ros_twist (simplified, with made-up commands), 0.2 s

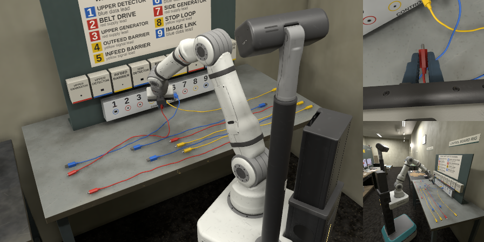R 611 -206 107, 31 -39 -87, -77 -63 1, 13. Base. Camera -336 871 936, 52 -66 -54, -81 -59 -6

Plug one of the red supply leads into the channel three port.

twist: {linear: {x: 0.111, y: 0.083, z: -0.020}, angular: {x: 0.00, y: 0.00, z: 0.71}}
gripper: {position: 0.000}
cmd_vel: {linear: {x: 0.000, y: 0.000}, angular: {z: 0.00}}
